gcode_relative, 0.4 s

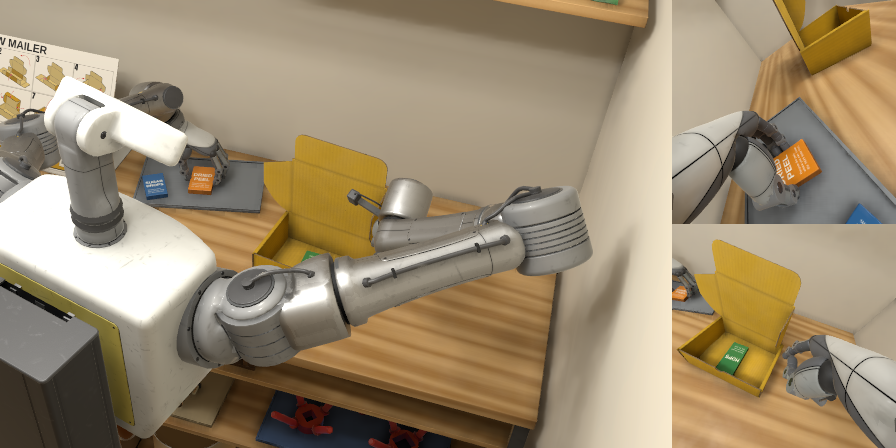R 539 -183 997, -23 23 -95, 97 10 -21, 0, tips 27 85 102, 31 119 131, 5 44 70, -11 41 63. L 720 365 827, 0 0 -100, -48 88 0, 51, tips 13 -18 134, 25 -85 136, 7 -86 135, -11 -85 131. Base. Camera -522 -645 2111, 66 34 -67, 50 -86 6

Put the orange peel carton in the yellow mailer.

T2 G91 G1 X-0.4 Y0.0 Z36.2 A0.0 B0.0 C0.0 S36.3
